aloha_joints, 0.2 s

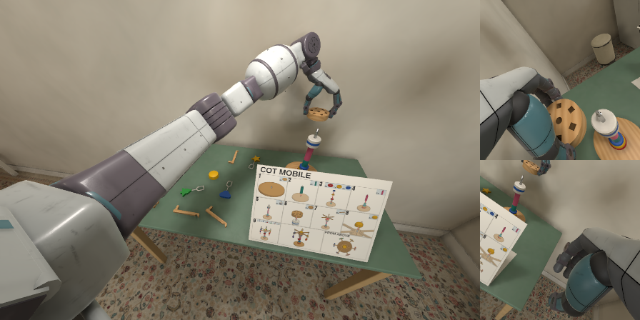R joints 73 84 -28 120 86 -70 12, 617 -408 362, 0 0 -100, 92 39 0, 38, tips 21 29 153, 34 87 154, 9 87 154. L joints 108 17 -49 49 82 -84 -45, 963 76 333, 0 0 -100, -34 94 0, 80, tips 21 -8 153, 34 -109 155, 9 -108 154. Torso joints 409. Base. Head 30 42. Camera 218 42 646, 64 37 -67, 50 -87 0
[1.894, 0.291, -0.847, 0.856, 1.424, -1.460, -0.779, 0.67, 0.021, -0.008, 0.153, 0.034, -0.109, 0.155, 0.009, -0.108, 0.154, 1.281, 1.459, -0.497, 2.099, 1.508, -1.213, 0.216, 0.32, 0.021, 0.029, 0.153, 0.034, 0.087, 0.154, 0.009, 0.087, 0.154, 0.409, 0.000, 0.000, 0.000, 0.524, 0.735]

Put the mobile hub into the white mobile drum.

[1.865, 0.319, -0.843, 0.945, 1.421, -1.462, -0.729, 0.55, 0.022, -0.028, 0.152, 0.033, -0.099, 0.155, 0.009, -0.098, 0.153, 1.282, 1.459, -0.497, 2.101, 1.508, -1.214, 0.218, 0.32, 0.021, 0.029, 0.153, 0.034, 0.087, 0.154, 0.009, 0.087, 0.154, 0.409, 0.000, 0.000, 0.000, 0.524, 0.735]
